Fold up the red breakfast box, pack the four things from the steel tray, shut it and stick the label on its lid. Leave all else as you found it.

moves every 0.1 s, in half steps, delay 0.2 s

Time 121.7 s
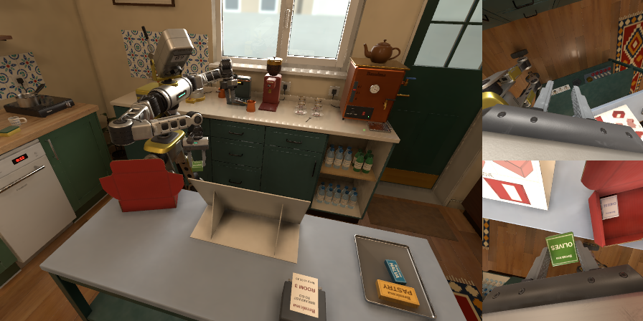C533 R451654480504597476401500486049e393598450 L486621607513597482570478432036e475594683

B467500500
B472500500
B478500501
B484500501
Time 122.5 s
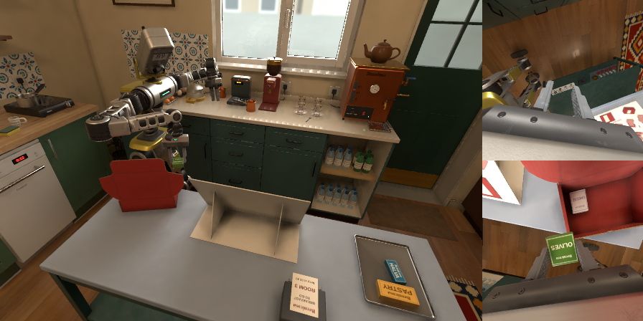C533 R429654486504597476401500485049e369598457 L464621612513597482570478432036e451594689

hold
hold
R493502496
R455520475497500500500
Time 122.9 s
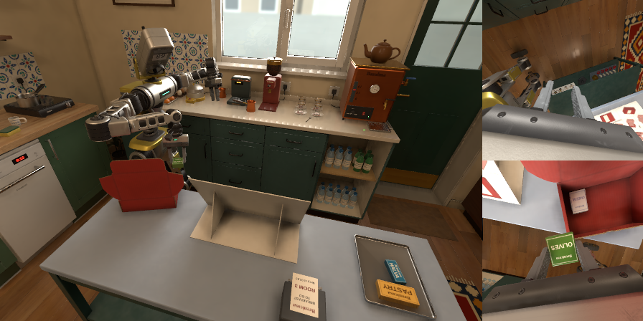C533 R429654486504597476401500485049e369598457 L464621612513597482570478432036e451594689

R421544451494502500500
R426570445496502499500
R455592451
R482604469497500500500
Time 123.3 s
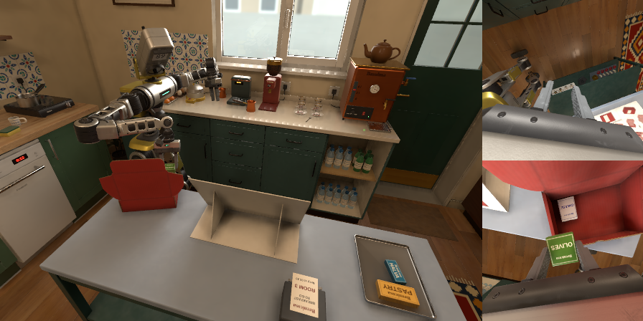C533 R418661479503596474401500486049e356601458 L464621612513597482570478432036e451594689

R495602488
R498580499
R498552499
R502526488
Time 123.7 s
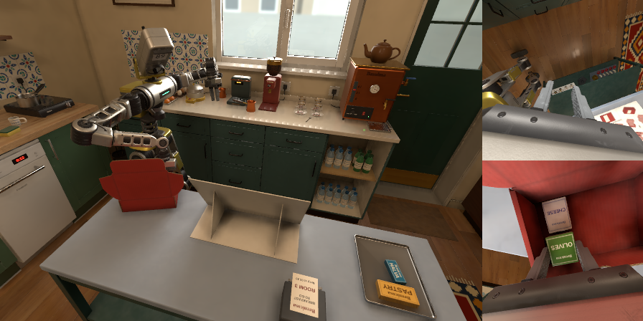C533 R414683473503596473401499486049e351603459 L464621612513597482570478432036e451594689

R505508478
R503500481
R502498488500500500506
hold
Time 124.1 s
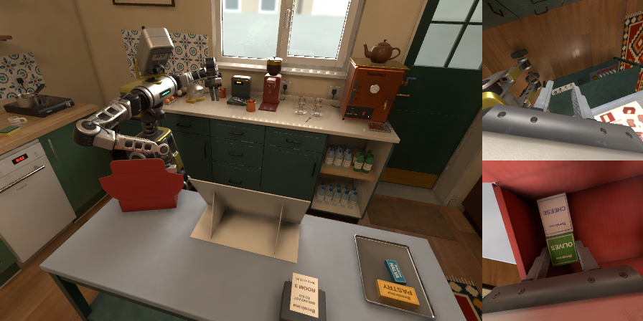C533 R415688470504596473401500486049e354604458 L464621613513597482570478432036e451594689

hold
hold
R499492502
R498444509
R503394518501502498497
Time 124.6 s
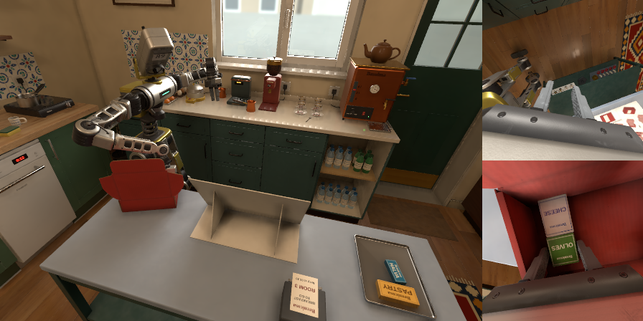C533 R415688469504596473401500486055e353604458 L464621612513597482570478432036e451594689

R519380534503506500500
R538390551503508503497
R565410563503514503500
R577430567504516501500e624470489 Le499500502
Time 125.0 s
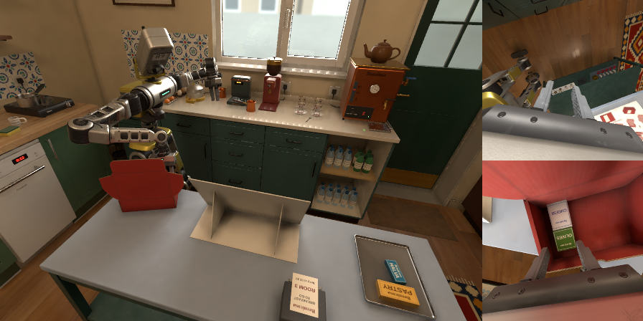C533 R416669474504596474401501488052e349602459 L464621613513597482570478432036e451594689

R554460545503510500500
R518486515500504500500
hold
hold
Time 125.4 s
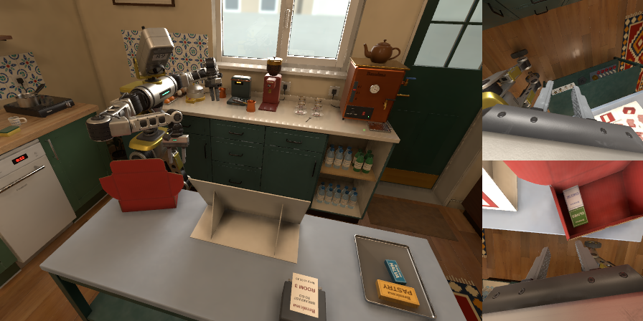C533 R429654486501597475400500497049e370598457 L464621613513597482570478432036e451594689

hold
hold
R501500498
hold
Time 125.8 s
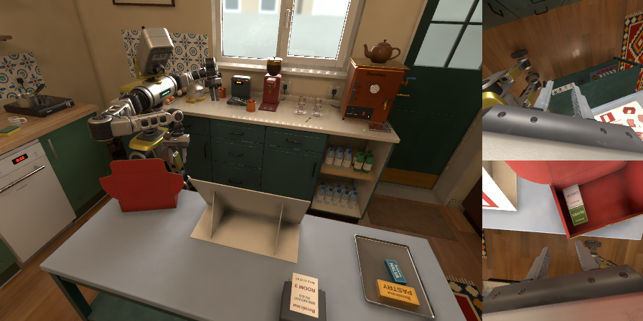C533 R429654486501597476400500498049e371598457 L464621612513597482570478432036e451594689

hold
hold
B502500500
B505500500
R503502500 B511500500
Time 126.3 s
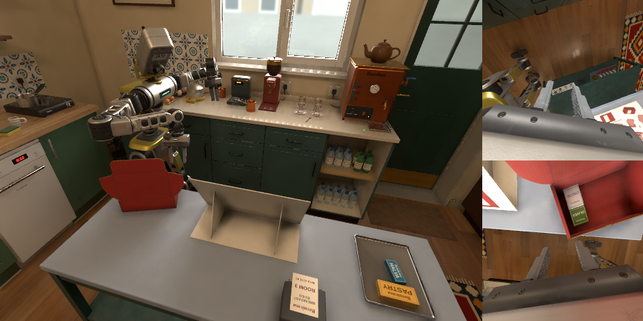C533 R429654486501597476400500498049e371598457 L464621612513597482570478432036e451594689

B517500500
B523500500
B528500500
R500500500 B533500499
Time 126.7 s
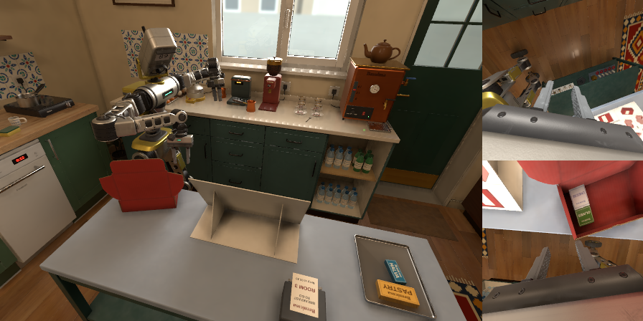C533 R435654484501597476400500498049e375598456 L469621611513597482570478432036e455594688

B538500499
B543500499
B547500500
B551500500
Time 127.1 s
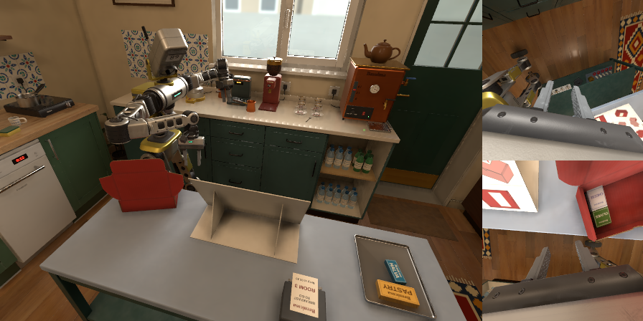C533 R449654480501597476400500498049e388598452 L484621607513597482570478432036e469594684

B555500500
B559500499
B563500499
B565500499
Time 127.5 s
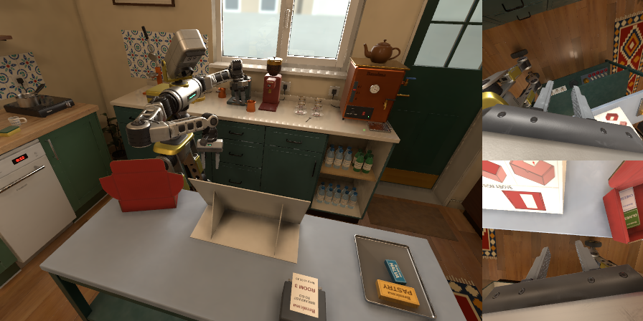C533 R472654474501597476400500498049e410598446 L507621601513597482570478432036e491594678

B567500499
B569500499
B571500499
B573500500
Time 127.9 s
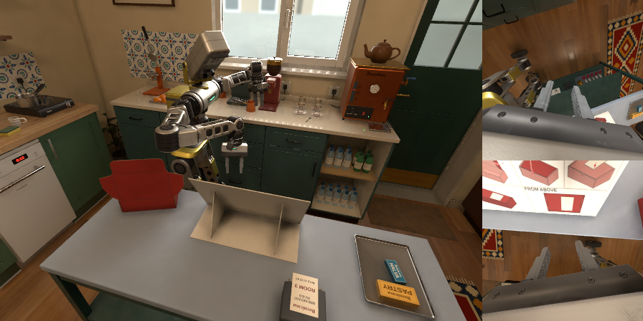C533 R500654466501597476400500498049e437598439 L535621593513597482569478432036e518594671

B573500500
B573500499
B573500499
B572500499
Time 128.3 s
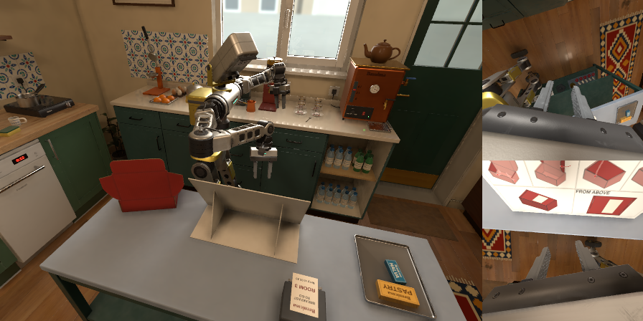C533 R531654458500597476400500498049e468598431 L566621584513597482569478431036e549594662

B571500499
B570500499
B568500499
B565500499
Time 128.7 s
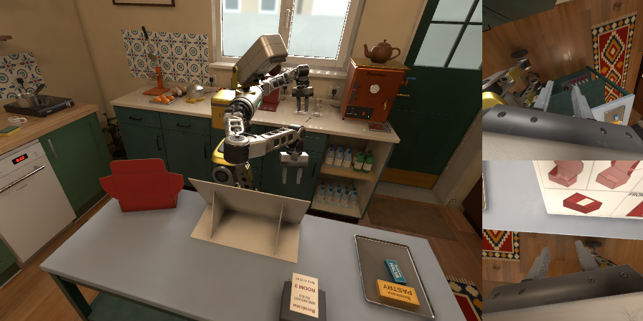C533 R561654449500597476400500499049e498598422 L596621576513597482569478431036e580594653

B562500500
B559500500
B556500499
B552500499
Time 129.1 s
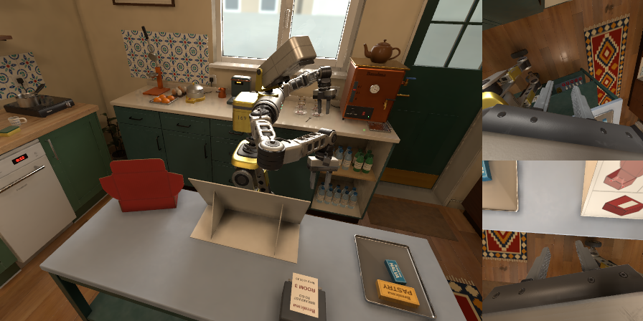C533 R588654442500597476400500499049e526598414 L624621568513597482569478431036e609594646

B547500500
B543500500
B538500499
B533500499
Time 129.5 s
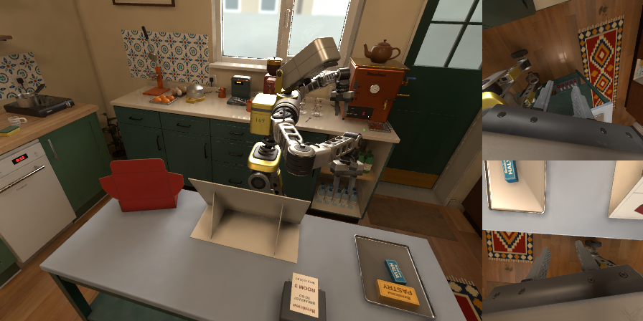C533 R609654435500597476400500499049e548598408 L645621562513598482569478431036e631594639

B528500500
B523500500
B517500500
B511500500
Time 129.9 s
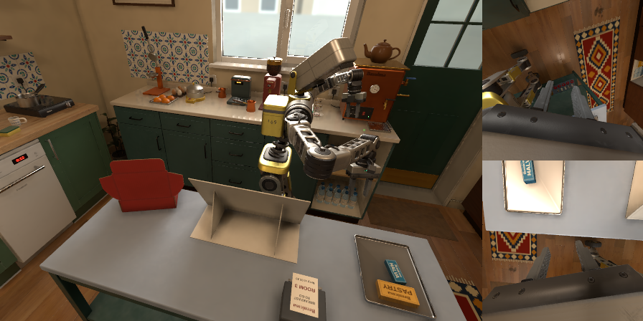C533 R623654432500597476400500499049e562598404 L659621558513598482569478431036e646594635

B505500500
hold
hold
hold
